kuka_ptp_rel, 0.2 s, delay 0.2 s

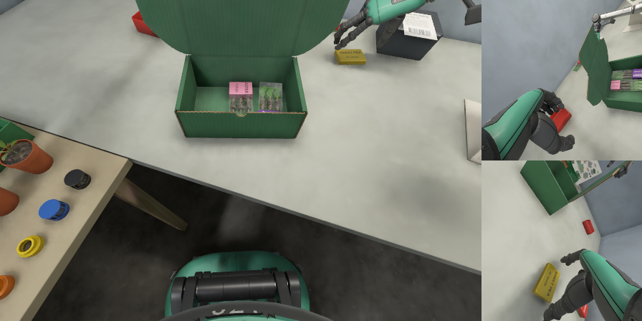R joints 81 38 -28 49 82 -91 -95, 687 -344 49, 32 -1 -95, 3 100 0, 96, tips 15 -10 124, 23 102 126, 6 104 125, -10 41 66, -22 40 59. L joints 86 34 -14 85 72 -105 -18, 602 242 275, 9 -11 -99, -66 74 -14, 56, tips 15 -11 124, 21 -83 125, 4 -83 125, -12 -83 121, -28 -86 109. Torso joints 126. Base. Head -3 46. Camera 199 -4 357, 46 -4 -89, -5 -100 2

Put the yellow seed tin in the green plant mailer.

R: PTP_REL {A1 -0.83, A2 -0.13, A3 0.07, A4 -0.08, A5 0.08, A6 0.39, A7 -0.88}
L: GRIP(56.8)
